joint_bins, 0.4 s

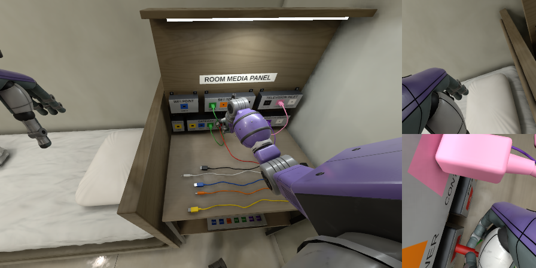R joints 45 26 2 77 23 -86 123, 576 -373 865, 63 42 -65, -30 -64 -71, 0, tips 15 36 107, 18 56 110, 7 46 62, -10 43 56. L joints 98 45 -50 122 63 -107 61, 468 152 1187, 0 0 -100, -100 0 0, 96, tips 15 12 123, 21 -106 124, 4 -106 125, -13 -107 122. Torso joints 484. Base. Head -27 46. Camera 130 -36 1377, 62 -31 -72, -45 -89 0

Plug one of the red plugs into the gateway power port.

123 128 129 134 128 127 129 0 128 128 128 128 128 128 128 128 128 128 128 128 128 128 128 129 128 128 128 255 128 128 128 128 128 128 128 128 128 128 128 128 128 128 128 128 128 128
